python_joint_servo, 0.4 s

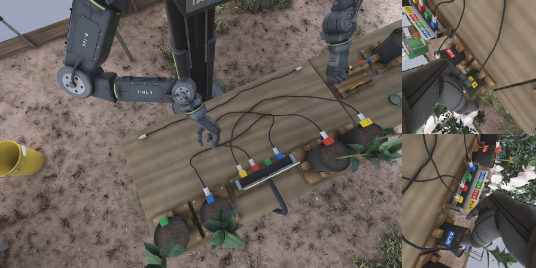R joints 10 50 -54 129 -9 -60 -3, 419 -173 185, 58 -44 -68, 51 85 -12, 17, tips 12 19 104, 13 60 105, 6 36 62, -9 34 55, -19 34 49. L joints -17 82 -27 125 -1 -43 -4, 399 395 191, 52 66 -55, -49 75 43, 17, tips 12 -19 104, 13 -60 105, 5 -37 62, -8 -34 56, -18 -33 50. Torso joints 897. Base. Camera 548 -242 809, -26 10 -96, 42 91 -2
right.servo_j([0.171, 0.879, -0.938, 2.257, -0.157, -1.050, -0.054])
right.gripper.move(0.017)
right.move_thumb(0.012, 0.019, 0.104)
right.move_index(0.013, 0.060, 0.105)
right.move_middle(0.006, 0.036, 0.062)
right.move_ring(-0.009, 0.034, 0.055)
right.move_little(-0.019, 0.034, 0.049)
left.servo_j([-0.302, 1.428, -0.466, 2.189, -0.013, -0.754, -0.075])
left.gripper.move(0.017)
left.move_thumb(0.012, -0.019, 0.104)
left.move_index(0.013, -0.060, 0.105)
left.move_middle(0.005, -0.037, 0.062)
left.move_ring(-0.008, -0.034, 0.056)
left.move_little(-0.018, -0.033, 0.050)
torso.move(0.897)
base.move(0.000, 0.000, 0.000)

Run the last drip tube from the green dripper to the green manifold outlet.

right.servo_j([-0.130, 1.053, -0.784, 2.393, -0.398, -1.210, 0.329])
right.move_thumb(0.013, 0.019, 0.104)
right.move_index(0.013, 0.061, 0.105)
right.move_ring(-0.009, 0.034, 0.056)
right.move_little(-0.018, 0.034, 0.049)
left.servo_j([-0.600, 1.550, -0.479, 2.347, -0.426, -1.068, 0.635])
left.gripper.move(0.018)
left.move_ring(-0.008, -0.034, 0.055)
